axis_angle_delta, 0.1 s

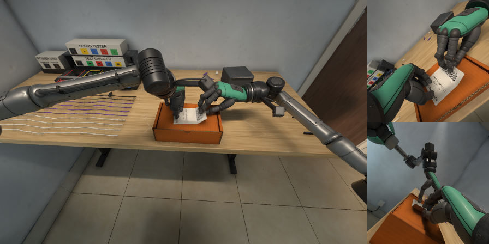R 555 -66 889, -6 72 -69, -3 69 72, 2, tips 15 36 124, 23 53 125, 6 54 125, -10 43 56, -22 42 51. L 560 19 879, 3 -2 -100, -98 19 -3, 19, tips 15 -30 124, 21 -63 125, 4 -64 125, -13 -64 122, -28 -67 109. Base. Head 0 31. Camera 195 0 1195, 71 0 -71, 0 -100 0

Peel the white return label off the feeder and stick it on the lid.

right position: 0.0 -0.3 0.2; rotation: -0.99 -0.14 0.00 3.3; gripper: 1.4; thumb: 0.0 -0.8 -0.1; index: 0.0 1.1 0.0; middle: 0.0 0.9 0.0; ring: 0.0 -0.2 0.2; little: 0.0 0.0 0.2
left position: 0.0 0.2 -0.4; rotation: 0.77 0.64 0.05 0.5; gripper: 2.1; thumb: -0.1 0.1 0.0; index: 0.0 0.0 0.0; middle: 0.0 0.0 0.1; ring: 0.0 -0.1 0.0; little: 0.0 0.0 0.0
base: 0.0 0.0 0.0
